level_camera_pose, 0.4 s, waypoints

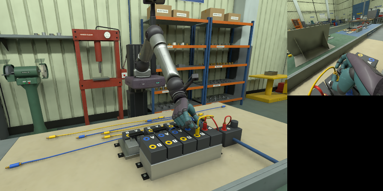R 193 256 498, 52 71 -48, -60 -10 -79, 10, tips 17 28 107, 18 64 108, 6 43 74, -10 40 66, -21 39 59. Base. Camera 1212, -1 25 97, 100 3 0
R548564374552571452440490421010t500500500i500500500m500500500r500500500l500500500 B500500500

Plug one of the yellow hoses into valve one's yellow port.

R548564374551570450440487421009t500501500i500499500
